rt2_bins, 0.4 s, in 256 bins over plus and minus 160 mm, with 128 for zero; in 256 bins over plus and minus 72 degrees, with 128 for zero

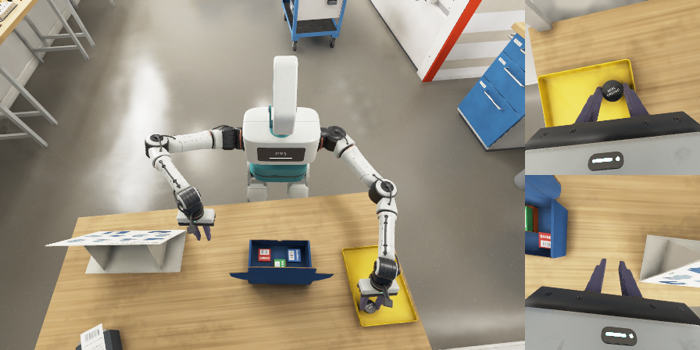R 477 -313 960, 17 0 -99, 0 -100 0, 30. L 699 352 823, 34 3 -94, 7 -100 0, 49. Base. Camera 823 -41 1960, -54 -3 -84, -3 100 -2

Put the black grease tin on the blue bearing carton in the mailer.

0 128 128 128 128 128 128 195 124 125 190 128 128 128 178 128 128 128
